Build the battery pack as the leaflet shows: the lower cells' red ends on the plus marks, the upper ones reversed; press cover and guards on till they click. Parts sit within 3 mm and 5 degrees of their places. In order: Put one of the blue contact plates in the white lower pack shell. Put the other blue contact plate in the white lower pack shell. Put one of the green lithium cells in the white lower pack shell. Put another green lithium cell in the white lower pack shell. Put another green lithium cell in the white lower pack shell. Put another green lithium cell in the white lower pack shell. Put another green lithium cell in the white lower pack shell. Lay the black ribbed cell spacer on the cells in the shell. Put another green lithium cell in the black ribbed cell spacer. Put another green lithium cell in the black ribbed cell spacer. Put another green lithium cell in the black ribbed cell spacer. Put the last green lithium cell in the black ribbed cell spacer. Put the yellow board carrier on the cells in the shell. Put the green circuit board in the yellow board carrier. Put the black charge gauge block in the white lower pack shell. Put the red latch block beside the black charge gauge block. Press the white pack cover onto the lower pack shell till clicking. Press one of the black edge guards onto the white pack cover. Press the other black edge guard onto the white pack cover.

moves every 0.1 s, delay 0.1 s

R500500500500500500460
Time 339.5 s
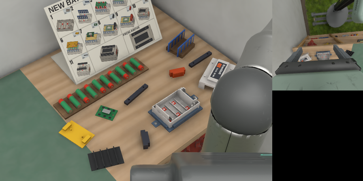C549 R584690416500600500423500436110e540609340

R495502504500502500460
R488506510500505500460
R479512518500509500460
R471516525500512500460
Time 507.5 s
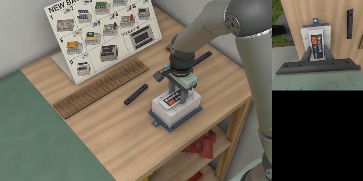C549 R534748460500600500436500577043e557620406

R500498500
hold
hold
R500498500500500499510
R500498500500500499509
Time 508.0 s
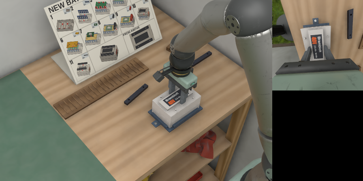C549 R534748460500600500436500577046e557620406

hold
hold
hold
hold
R501491501
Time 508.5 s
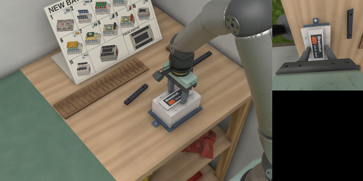C549 R534747460501600500436501577052e557620406

R503482505
R509483519
R516489535499500500475
R520495544
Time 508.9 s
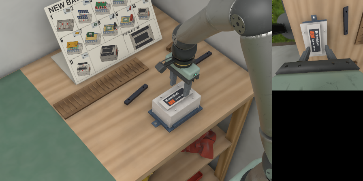C549 R537741468501600500436501577037e560619407

R521499546500499501500
R520500547
R521500547
R521500546
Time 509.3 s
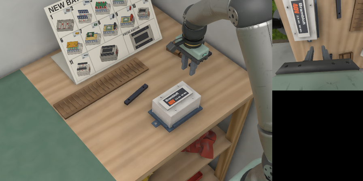C549 R547740489500600499436501576027e561626420

R521501546
R521501547501500500500
R521501547
R521504545
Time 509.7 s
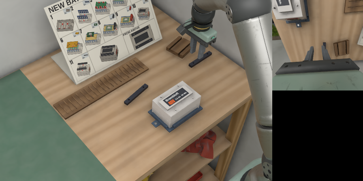C549 R556741509500600499436501577027e564635433

R519511542501499500500
R513526530
R507538516
R503535507
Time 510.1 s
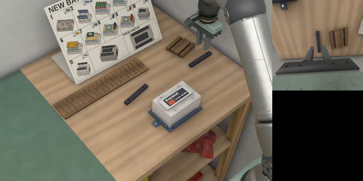C549 R562751523500600500435500576027e566647444

R501526502
R500513500
hold
R500500500
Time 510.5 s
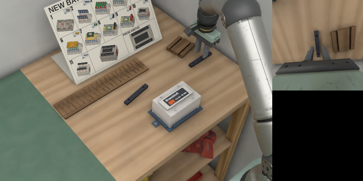C549 R562758524500600500435500576027e565651447

hold
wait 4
R500506499
R500511499
R500514500
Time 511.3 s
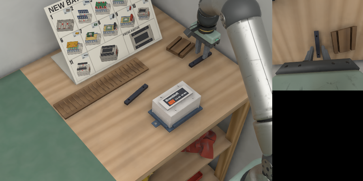C549 R562760523500600500435500576027e565652447

R500513500
R500508500
hold
hold
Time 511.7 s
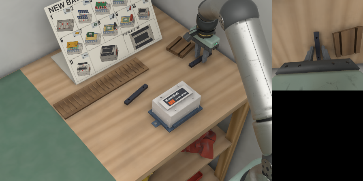C549 R562764523500600500435500576027e565654449

R500500500500500500473
hold
hold
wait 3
R500489500
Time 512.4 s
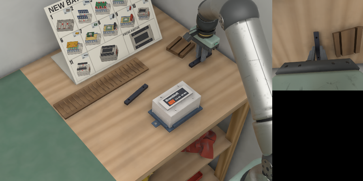C549 R562764523500600500435500576014e565654449

R499477499
R495464493
R491458485
R485461474
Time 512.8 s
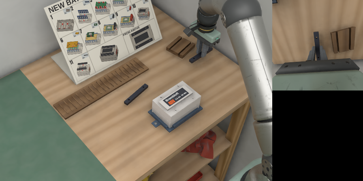C549 R561752521500600501435500576014e565645442

R478470465
R474481459499501500500
R473489456
R473496454
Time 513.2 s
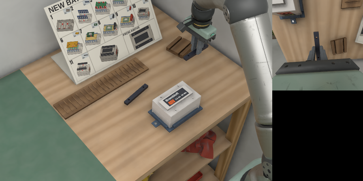C549 R551741505500600500436500576014e561632428

R472499454
R471500454
R471500454
R472501455
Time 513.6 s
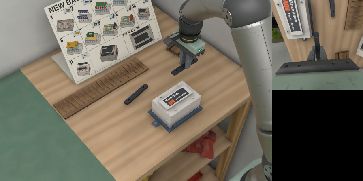C549 R539740485500600500436500576014e558624415

R474503458
R480505467
R487506477
R494504489
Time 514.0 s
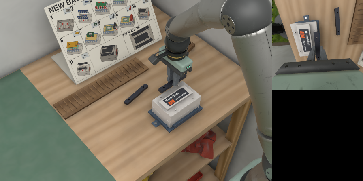C549 R529742468500600500436500576014e555621407

R498502497
hold
hold
hold
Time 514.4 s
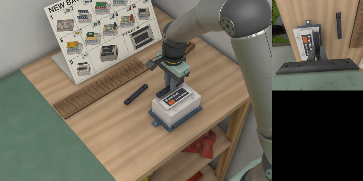C549 R528743466500600500436500576014e555621407

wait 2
R500501500
R500503500
R500505500
R500505500
R500505500
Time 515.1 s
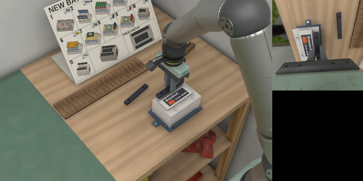C549 R528744466500600500436500576014e554622408

R500505500
R500505500
R500505500
R500504500
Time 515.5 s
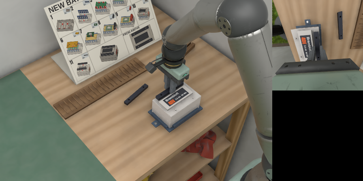C549 R528746467500600500436500576014e554623409

R500500500
hold
hold
hold
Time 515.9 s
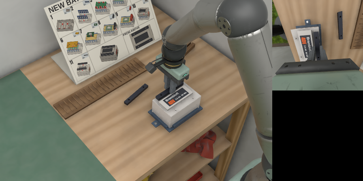C549 R528746466500600500436500576014e554623409

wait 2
R500500500500500500510
R500500500500501500507
hold
R500497500
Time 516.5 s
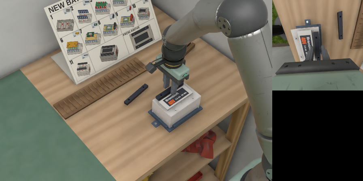C549 R528746466500600500436500577022e554623408

R500494500
R500495500
hold
hold
